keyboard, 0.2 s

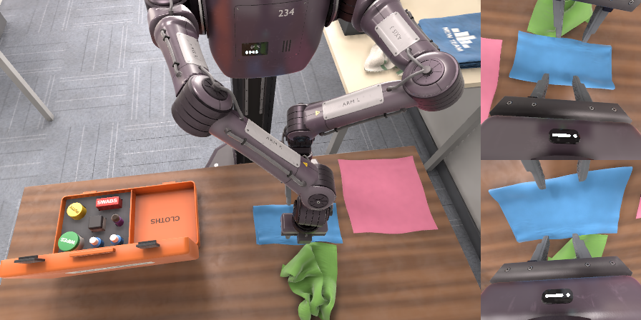R 146 891 279, 0 100 5, 100 0 -1, 46. L 156 889 383, 4 83 -56, -100 0 -7, 47. Base. Camera 939, -1 86 51, 100 2 0

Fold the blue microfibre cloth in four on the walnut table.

R> d5 f15 w1 q2 L> a6 f13 s4 k1 e2
